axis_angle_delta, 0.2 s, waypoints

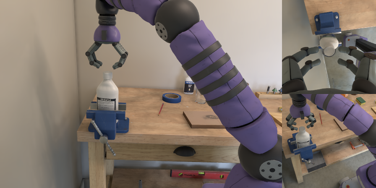R 470 -356 279, 0 0 -100, -99 10 0, 45, tips 18 -31 131, 18 30 131, -18 30 131, -18 -30 131. Camera 374 420 459, -4 -94 -33, -100 2 5

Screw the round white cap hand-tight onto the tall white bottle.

position: 0.0 0.0 3.1; rotation: 0.88 0.35 0.32 0.1; gripper: 4.6; thumb: 0.0 0.0 0.0; index: 0.0 0.0 0.0; middle: 0.0 0.0 0.0; ring: 0.0 0.0 0.0
